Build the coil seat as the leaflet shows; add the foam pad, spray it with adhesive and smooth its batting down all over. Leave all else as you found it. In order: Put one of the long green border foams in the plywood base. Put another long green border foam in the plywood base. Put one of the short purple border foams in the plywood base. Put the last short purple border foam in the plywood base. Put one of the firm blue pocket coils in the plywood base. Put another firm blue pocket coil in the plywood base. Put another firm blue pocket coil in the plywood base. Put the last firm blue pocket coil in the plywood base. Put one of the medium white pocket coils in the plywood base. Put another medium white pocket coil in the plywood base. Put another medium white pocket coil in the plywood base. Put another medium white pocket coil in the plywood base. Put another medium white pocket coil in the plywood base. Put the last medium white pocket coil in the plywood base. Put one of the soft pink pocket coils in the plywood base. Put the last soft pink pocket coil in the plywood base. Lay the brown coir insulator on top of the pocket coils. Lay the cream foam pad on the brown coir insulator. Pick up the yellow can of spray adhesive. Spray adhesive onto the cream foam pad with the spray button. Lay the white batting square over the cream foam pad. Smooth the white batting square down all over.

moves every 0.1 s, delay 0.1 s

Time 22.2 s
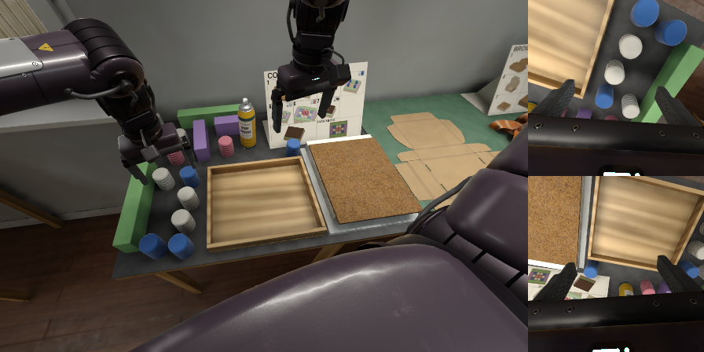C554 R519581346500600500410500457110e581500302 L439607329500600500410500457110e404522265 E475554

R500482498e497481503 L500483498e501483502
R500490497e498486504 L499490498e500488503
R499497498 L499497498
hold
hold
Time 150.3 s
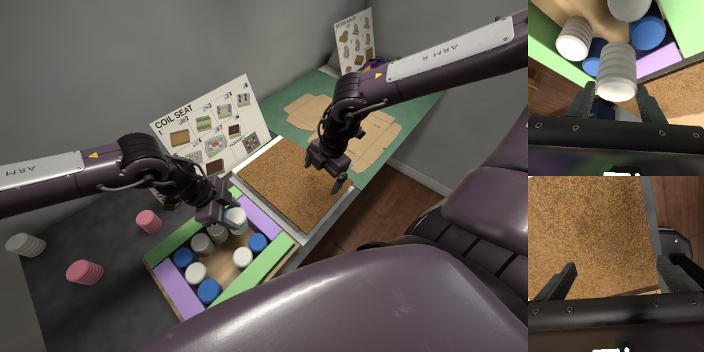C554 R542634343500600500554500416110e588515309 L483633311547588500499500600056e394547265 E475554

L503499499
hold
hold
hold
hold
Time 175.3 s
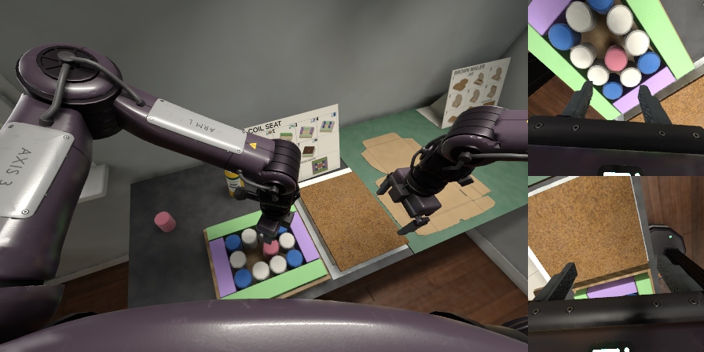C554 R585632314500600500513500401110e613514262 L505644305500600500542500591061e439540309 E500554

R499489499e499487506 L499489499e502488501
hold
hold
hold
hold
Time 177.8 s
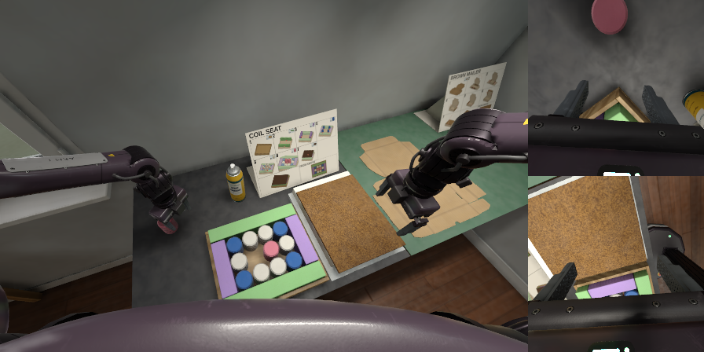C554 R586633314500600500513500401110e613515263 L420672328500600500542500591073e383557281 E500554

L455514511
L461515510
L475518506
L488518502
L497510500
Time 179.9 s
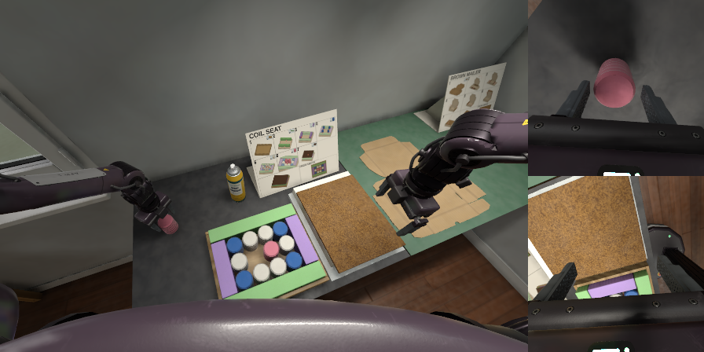C554 R586633314500600500513500401110e614515263 L403690332500600500542500591056e386566282 E500554

hold
L500496499
L500482499500500500494
L502466498e491480493
L508455495e489476490
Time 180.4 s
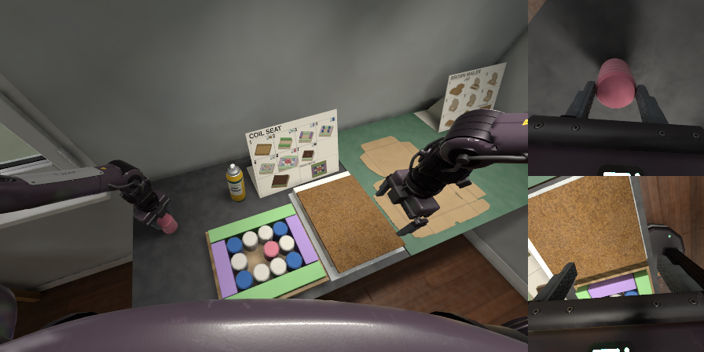C554 R586633314500600500513500401110e614515263 L403684332500600500542500591055e383561280 E500554

L516453492e490478489
L529463488
L541476484
L549488482
L551496482
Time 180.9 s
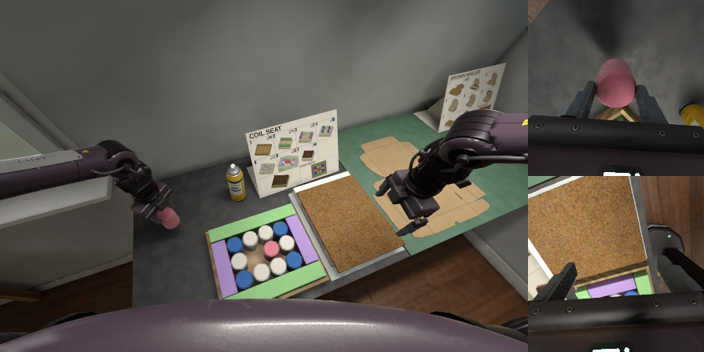C554 R586633314500600500513500401110e614515263 L418665327500600501542500591055e381555278 E500554

L551500480e514503519
L551500480e518504522
L550500480e522506524
L551499480e525507525
L551499480e528509525
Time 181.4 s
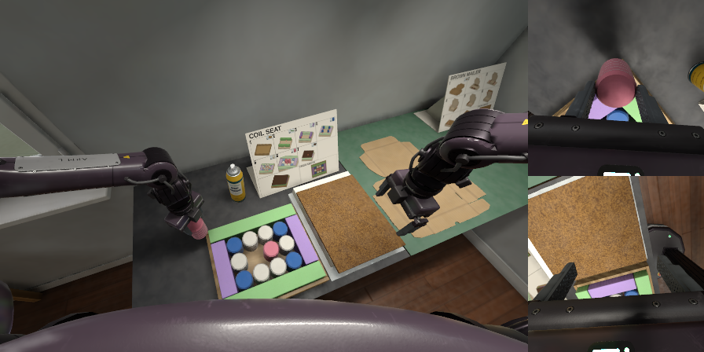C554 R586633314500600500513500401110e613515263 L447665316500600500542500591055e391558290 E500554

L550500480e532510525
L550500481e536509525
L550499480e540510523
L549500480e542512520
L547500481e542511517
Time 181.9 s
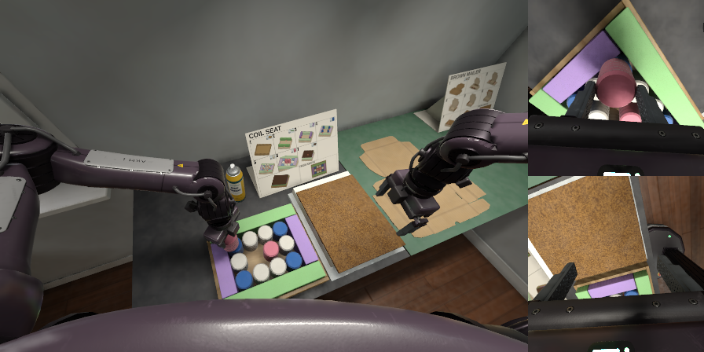C554 R586634314500600500513500401110e613515263 L475665306500600500542500591055e411564303 E500554

L538499485e536508512
L527499489
L513500493
L502500497
hold
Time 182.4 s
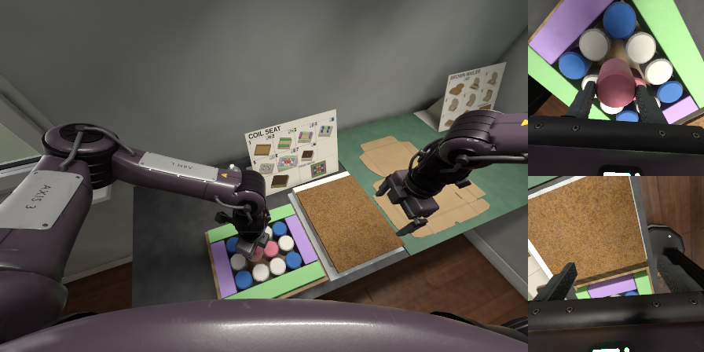C554 R585634314500600500513500401110e612515263 L490665300500600500542500591055e423567306 E500554

hold
hold
L500499499
L500507500
L499522500
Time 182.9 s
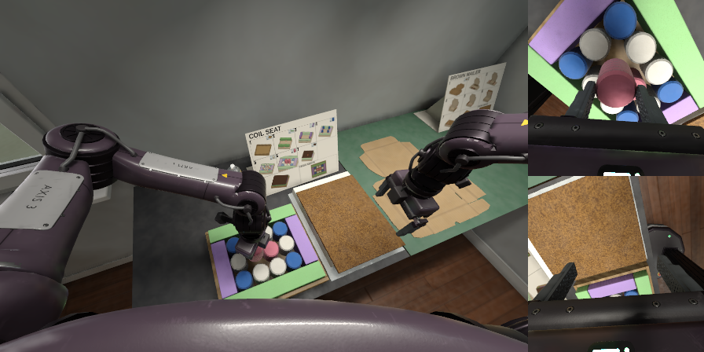C554 R585634314500600500513500401110e613515263 L491666300500600500542500591055e424567306 E500554

L498533499
L499536499
L499534500
L499529500
L499520499501500499510
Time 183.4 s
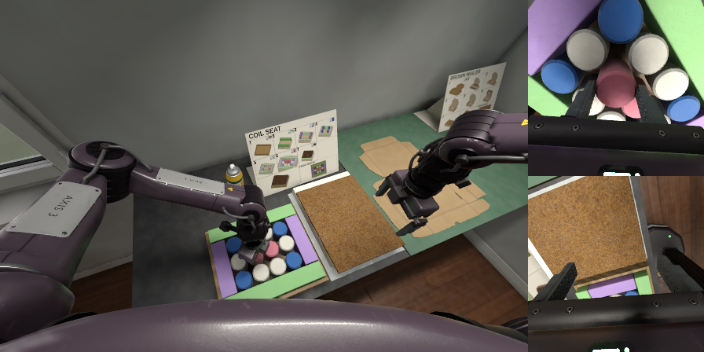C554 R585634314500600500513500401110e613515263 L491684300500600500542500591055e427578304 E500554

L500508498501500499506e504503500
L499500499500500500500
L499499499
hold
hold
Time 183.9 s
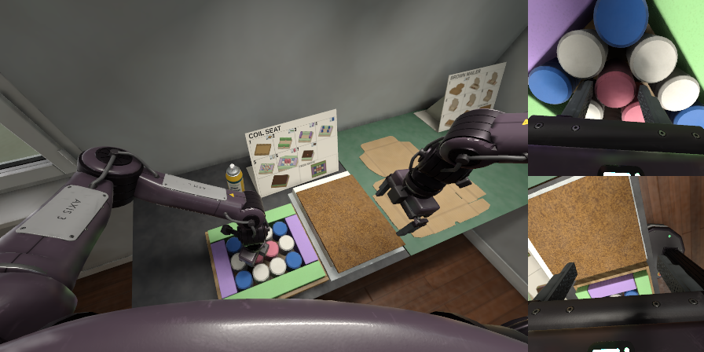C554 R585633314500600500513500401110e613515263 L491687300500600500542500591061e427578304 E500554

hold
hold
L499488499
L499477499
L499476499
L499482499
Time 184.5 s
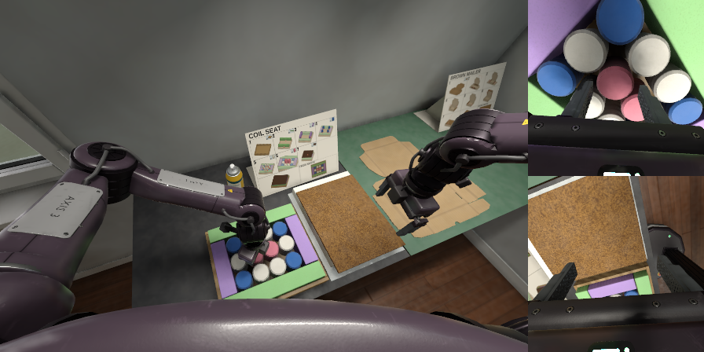C554 R585633314500600500513500401110e613515263 L491680300500600500542500591061e425575305 E500554

L499489500
hold
hold
hold
B500498502
B499492506
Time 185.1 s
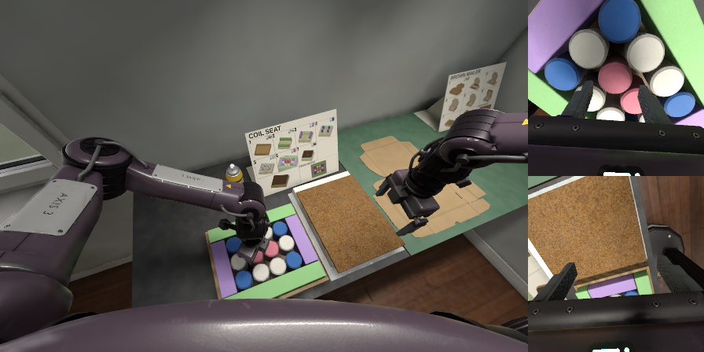C554 R585633314500600500513500401110e613515263 L491677300500600500542500591061e425573305 E500554

B497483512
B496473518
B495465523
B494459528
B493454532
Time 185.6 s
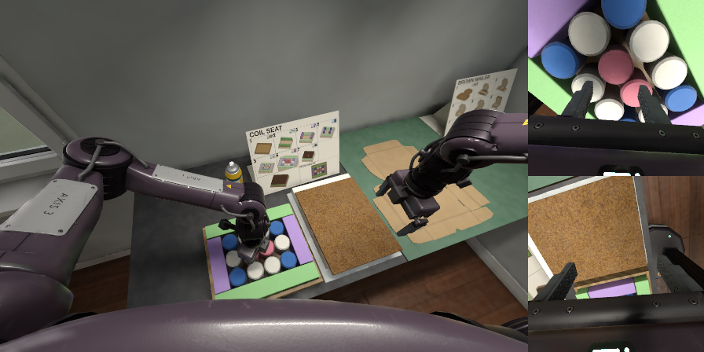C554 R586633314500600500513500401110e616515264 L491677300500600500542500591061e428573304 E500554

B493450535
B493447537
B493446537
B492447537
B493449536
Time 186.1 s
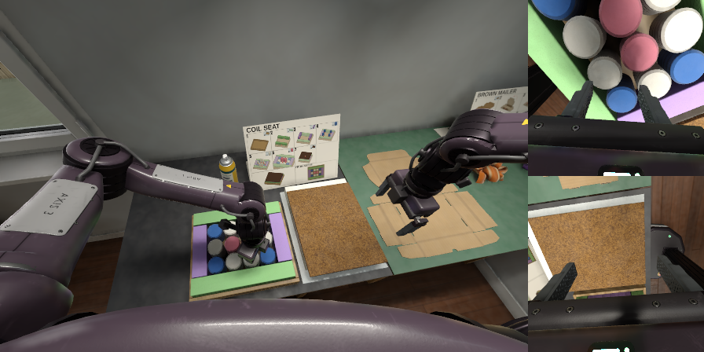C554 R585633314500600500513500401110e615515264 L491677300500600500542500591061e427573304 E500554

B493452533
B494457529
L498500499 B495464525
B496471521
B497479515
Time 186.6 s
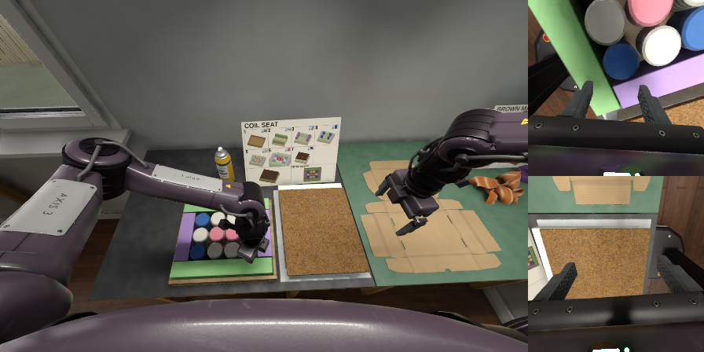C554 R585634314499600500513500401110e612515264 L490677301500600500542500591061e424573305 E500554

B498488509
hold
hold
hold
hold
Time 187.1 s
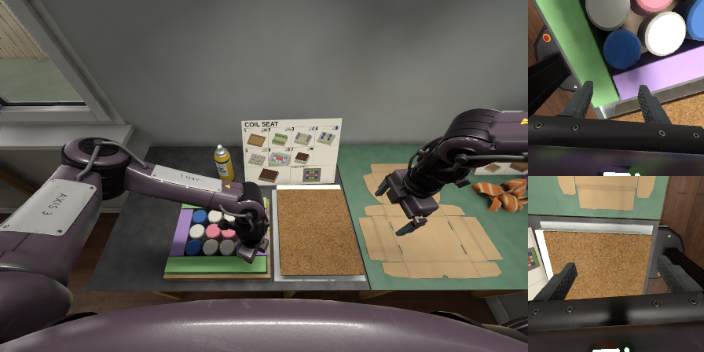C554 R585633314500600500513500401110e613515263 L490677300500600500542500591061e425573305 E500554

hold
L501499499
hold
R501498499501499500500
R504497500501498499500
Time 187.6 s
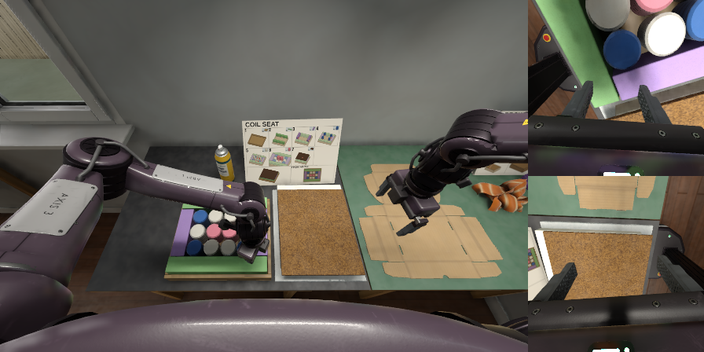C554 R585634314499600500513500401110e613515262 L490677300500600500542500591061e425573305 E500554

R509497500501497499500
R514498501502496500500
R519498501503495500500e507505489
R522498499503494499500e508506487
R523498498503493499500e509506486
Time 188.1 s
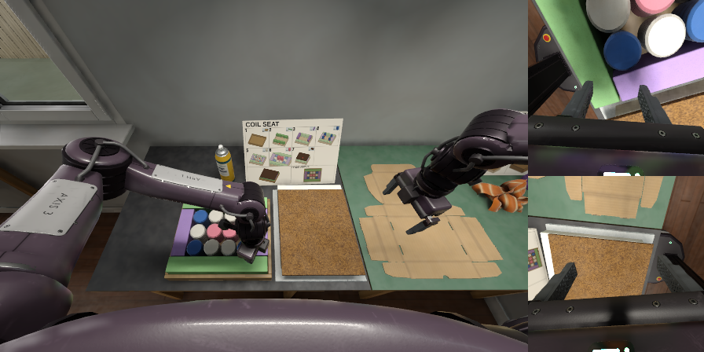C554 R594633315500600504521503402110e617516256 L491677300500600500542500591061e425573305 E500554

R524499498503492500500e509508485
R525501497503490500500e509510484
R526504495503489499500e510513483
R524506493503487499500e511516483
R522510491503485500500e511519483
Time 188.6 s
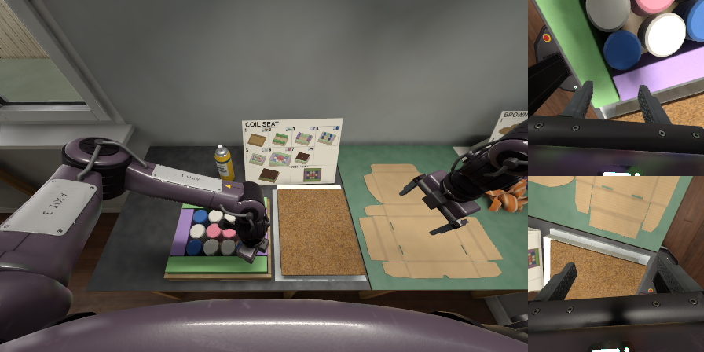C554 R608634314499600509539509408110e622522245 L490677300500600500542500591061e425573305 E500554

R519514490502484500500e511522483
R514517490502482501500e510526486
R509520491502479501500e510528486
R503523492502477501500e509531490
R498526492502476501500e507534495
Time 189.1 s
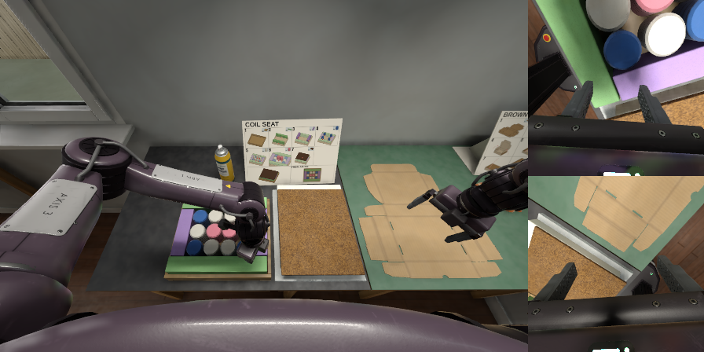C554 R616644310493599512568514428110e627536238 L490677300500600500542500591061e425573305 E500554

R492528494503474501500e505534498
R487528496503471501500e504534501
R483528499503469501500e502533507
R479527502503468501500 L499500499
R476527502503466501500
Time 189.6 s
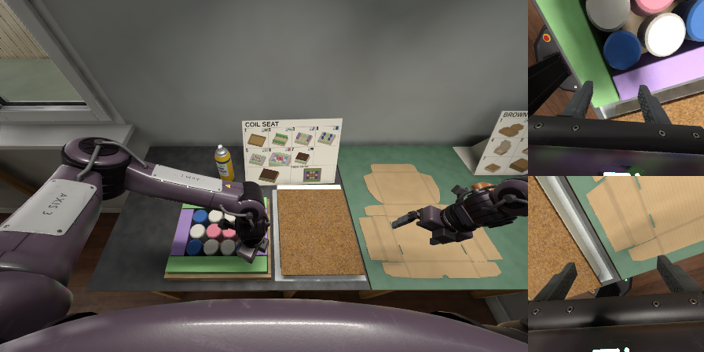C554 R610660308484598511595518475110e629553239 L490677301500600500542500591061e424573305 E500554

R475524505504465500500e498528516
R475521507504465499500e496522521
R475519510505462498500e494521526
R477517509505463498500e493518526
R480514509504465497500e493512524
